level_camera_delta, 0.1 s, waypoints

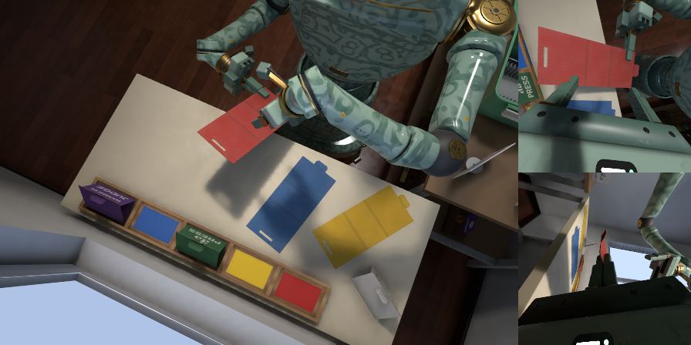R 16 960 445, 73 -5 -68, 26 -90 34, 1. L 36 812 337, -29 93 21, 77 9 64, 90. Base. Camera 1062, 0 97 23, 100 0 0

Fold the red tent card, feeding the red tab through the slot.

R509463442442492545499 L571409509471473496500 B500501500
